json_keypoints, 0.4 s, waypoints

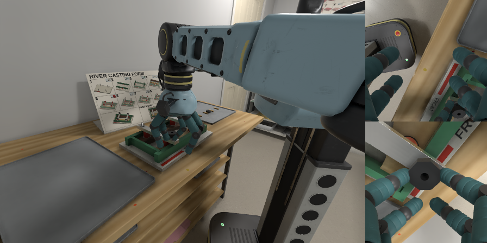R 431 75 103, 0 0 -100, -100 -7 0, 27, tips 18 -23 131, 19 20 131, -19 12 129, -19 -12 129. L 394 239 171, 0 0 -100, 98 -22 0, 56, tips 19 36 131, 19 -36 131, -19 -36 131, -19 36 131. Base. Camera 351 587 376, 8 -92 -39, -99 -10 4
{"right": {"points": [431.3, 75.2, 223.2, 454.6, 76.6, 103.2, 407.9, 73.3, 103.2], "thumb": [18.4, -22.7, 131.3], "index": [18.6, 20.3, 130.8], "middle": [-18.6, 11.7, 129.0], "ring": [-18.6, -11.8, 129.0]}, "left": {"points": [393.7, 238.7, 291.2, 430.4, 230.3, 171.2, 356.7, 246.9, 171.3], "thumb": [18.5, 35.5, 130.7], "index": [18.6, -36.2, 130.7], "middle": [-18.6, -36.0, 130.8], "ring": [-18.6, 35.6, 130.8]}, "base": [0.0, 0.0, 0.000]}

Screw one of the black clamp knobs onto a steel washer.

{"right": {"points": [448.4, 66.8, 221.6, 457.8, 53.8, 101.6, 439.2, 79.8, 101.6], "thumb": [18.4, -17.7, 130.3], "index": [18.6, 14.4, 128.8], "middle": [-18.6, 13.7, 129.0], "ring": [-18.6, -14.4, 130.3]}, "left": {"points": [393.8, 238.5, 291.1, 430.7, 230.1, 171.1, 356.4, 246.9, 171.2], "index": [18.6, -36.5, 130.7], "middle": [-18.6, -36.3, 130.9], "ring": [-18.6, 35.9, 130.8]}, "base": [0.1, -0.1, 0.000]}
